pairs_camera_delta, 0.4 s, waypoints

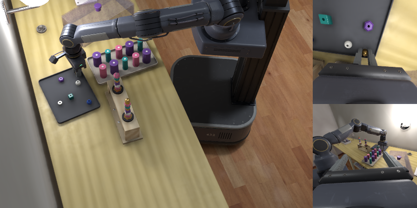R 76 -614 1868, -39 82 -42, -92 -31 24, 110. L -328 -133 1880, -3 54 84, -54 -72 44, 17. Base. Camera 1537, 3 -54 -84

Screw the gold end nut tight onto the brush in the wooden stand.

R: position x=+0 y=+0 z=+0 rotation rx=+0.0 ry=-0.1 rz=+0.0 | L: position x=+68 y=-23 z=-119 rotation rx=+0.6 ry=-10.9 rz=-17.2 grip=-4
